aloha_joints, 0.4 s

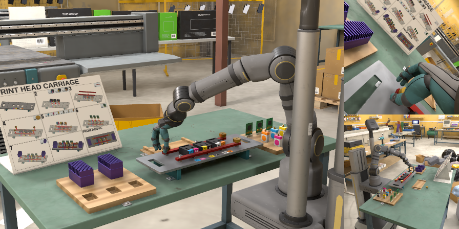R joints -104 16 -59 110 -22 38 63, 395 297 895, 1 0 -100, 100 1 1, 28, tips 13 19 104, 20 60 105, 6 60 106. Torso joints 429. Base. Camera -778 1049 1390, 80 -54 -26, -56 -83 -1
[-1.812, 0.279, -1.029, 1.918, -0.382, 0.657, 1.098, 0.34, 0.013, 0.019, 0.104, 0.020, 0.060, 0.105, 0.006, 0.060, 0.106, 0.429, 0.000, 0.000, 0.000]

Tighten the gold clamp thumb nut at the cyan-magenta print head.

[-1.821, 0.213, -1.090, 1.981, -0.433, 0.621, 1.073, 0.33, 0.012, 0.019, 0.105, 0.020, 0.059, 0.105, 0.005, 0.059, 0.105, 0.429, 0.000, 0.000, 0.000]
